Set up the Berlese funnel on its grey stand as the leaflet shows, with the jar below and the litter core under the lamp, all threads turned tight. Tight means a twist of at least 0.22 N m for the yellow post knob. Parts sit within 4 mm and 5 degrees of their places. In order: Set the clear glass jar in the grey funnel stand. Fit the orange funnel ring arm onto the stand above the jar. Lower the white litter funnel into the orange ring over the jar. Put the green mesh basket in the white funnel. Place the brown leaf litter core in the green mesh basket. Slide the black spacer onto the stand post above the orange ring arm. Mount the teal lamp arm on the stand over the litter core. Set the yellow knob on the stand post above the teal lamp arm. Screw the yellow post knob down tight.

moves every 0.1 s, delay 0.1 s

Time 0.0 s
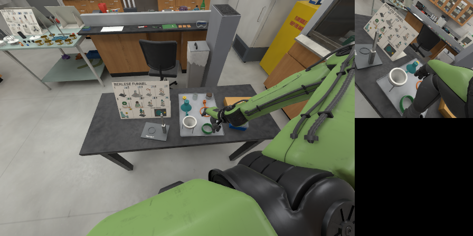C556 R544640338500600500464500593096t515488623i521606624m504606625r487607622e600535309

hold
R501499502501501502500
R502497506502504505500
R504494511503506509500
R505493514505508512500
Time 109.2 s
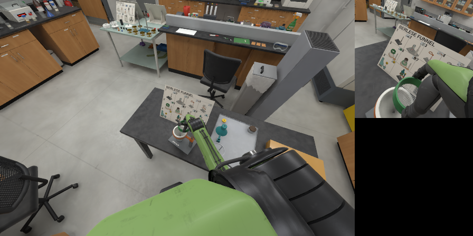C556 R510677353474597503513500599077t515502625i523595627m506593625r490543556e548634259

R489504495500496500500
hold
R499500499
hold
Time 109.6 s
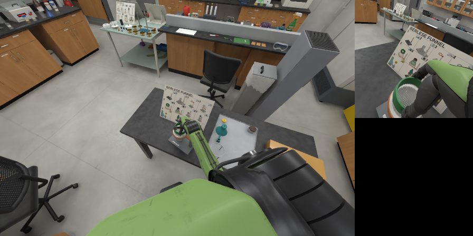C556 R505678351474597502508500600077t515502625i523595627m506593625r490543556e546635258

hold
hold
R500507500
R500513499499500500500
R500512499
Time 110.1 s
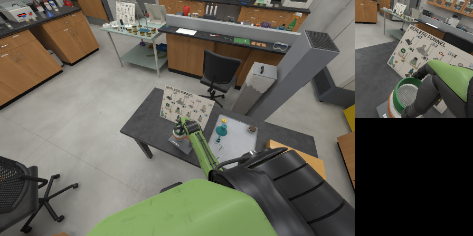C556 R505682351474597501508501600077t515502625i523595627m506593625r490543556e545635258

R500509500
R500508500
R500508500
hold
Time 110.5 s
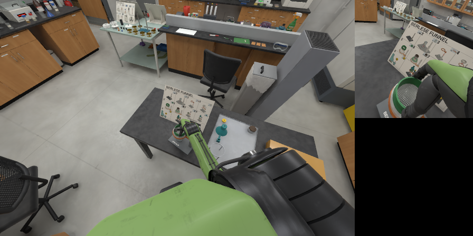C556 R506685351474597501508501600077t515502625i523595627m506593625r490543556e545635258

hold
hold
Rt499514500i500498500m500489499
Rt500505500i500499500m500496500
Rt500499500i500501500m500501500
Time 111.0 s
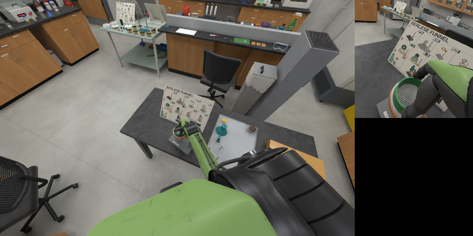C556 R505685351474597501508501600078t515501625i523595627m506593625r490543556e545635258

Rt500498500i500502500m500502500
Rt500497501m500503500
Rt500496500m500504500
Rt500494500i500505499m500508500r500498504
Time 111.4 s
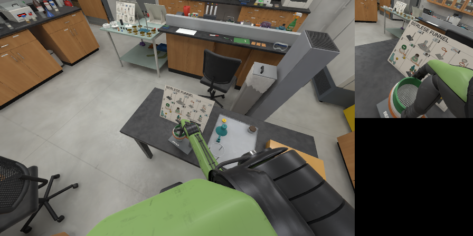C556 R506685351474597501508501600084t515498625i523597627m506596625r490543556e545635258

Rt500494499i500507498r500497506
Ri500507498m500504500r500497507
Rr500499506
Ri500501500r500501504
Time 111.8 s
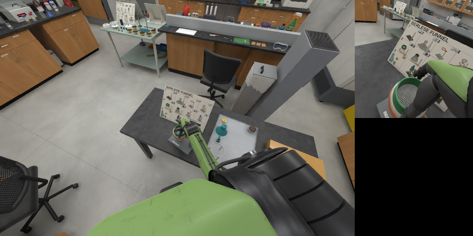C556 R506685351474597501508501600096t515491624i523604625m507603625r490539563e545635258

Ri500499500
hold
Rr500500501
hold
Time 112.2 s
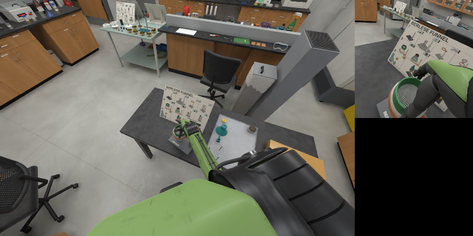C556 R506685351474597501508501600096t515491624i523603625m507603625r490540566e545635258

R500499500
R500492500
R500483500
R501474501
R505469504501500498500
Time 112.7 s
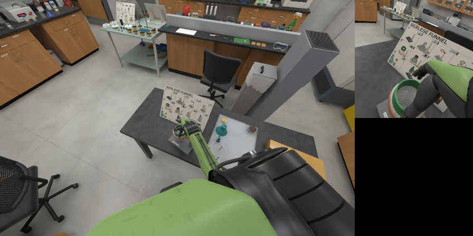C556 R506679351474597502509501600096t515491624i523603625m507603625r490540566e546635258

R517471514503499494500
R529477524505497490500
R535481529506496487500
R537483530506496486500
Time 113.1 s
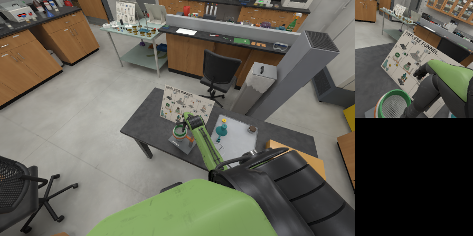C556 R515669359485599507506494600096t515491624i523603625m507603625r490540566e553633266

R538485529505496486500
R538485528505496486500
R539485528505496486500
R541486528505496486500
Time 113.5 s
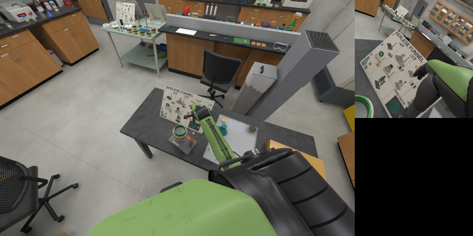C556 R534661373507599515496485599096t515491624i523603625m507603625r490540566e562628275

R541488528505496486500
R541489527504496486500
R542489527504496486500
R542489527504496486500
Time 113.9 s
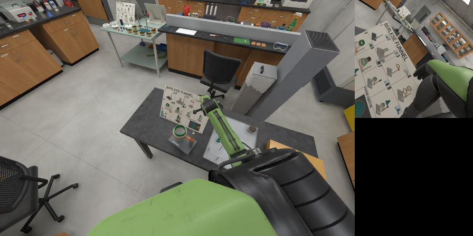C556 R552656386527594522487481597096t515491624i523603625m507603625r490540566e570622283

R542490527504496486500
R543491526503496487500
R543492526503497487500
R544492525503497487500
